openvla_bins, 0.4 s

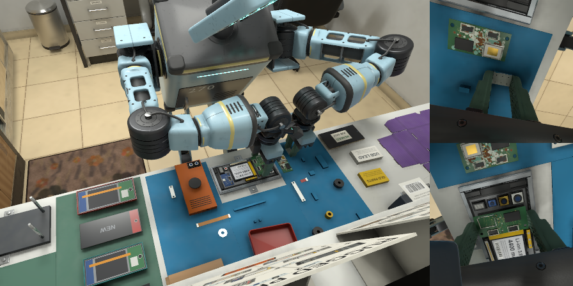R 141 60 911, -4 64 77, 33 74 -59, 69. L 252 21 980, -6 63 77, -33 -74 59, 24. Base. Camera 770, 4 -64 -77

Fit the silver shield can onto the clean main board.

128 132 132 128 128 128 137 128 128 128 128 128 128 0 128 128 128
